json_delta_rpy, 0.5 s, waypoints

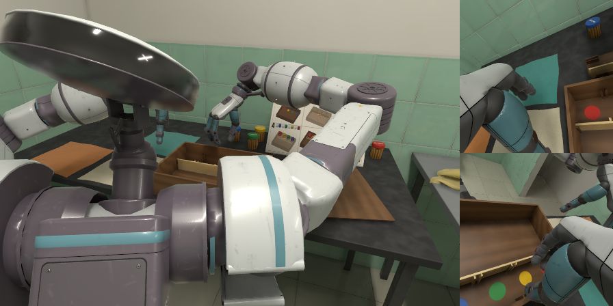R 746 -192 923, 0 0 -100, -33 94 0, 34, tips 21 31 153, 30 85 155, 6 85 155. L 758 39 947, 0 0 -100, -100 0 0, 119, tips 22 14 152, 30 -130 154, 6 -130 154. Base. Camera -237 -115 1334, 90 -9 -43, -9 -100 3

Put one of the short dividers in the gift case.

{"right": {"position": {"x": 38.5, "y": -5.0, "z": 2.2}, "rotation": {"roll": 0.5, "pitch": -0.6, "yaw": -35.4}, "thumb": {"thumb_x": 0.1, "thumb_y": -0.3, "thumb_z": 0.0}, "index": {"index_x": 0.0, "index_y": 0.1, "index_z": 0.0}, "middle": {"middle_x": 0.0, "middle_y": 0.1, "middle_z": 0.0}}, "left": {"position": {"x": -0.3, "y": 0.2, "z": 0.2}}}
